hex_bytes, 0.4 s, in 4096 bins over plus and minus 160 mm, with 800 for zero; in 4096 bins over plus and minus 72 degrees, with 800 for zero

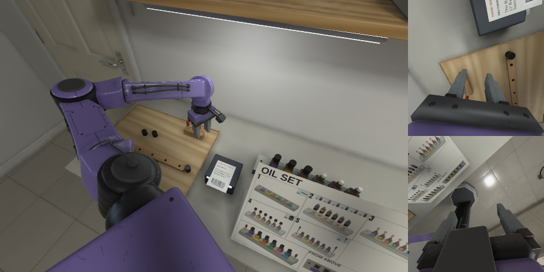R 376 296 -144, 0 100 0, 60 0 -80, 94. L -8 539 477, 0 100 0, -79 0 -61, 42. Base. Head 53 50. Camera 1538, 0 77 64, 100 0 0

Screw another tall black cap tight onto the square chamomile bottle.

80080080080080080000036A9D87FC8008026398CE800800800800800
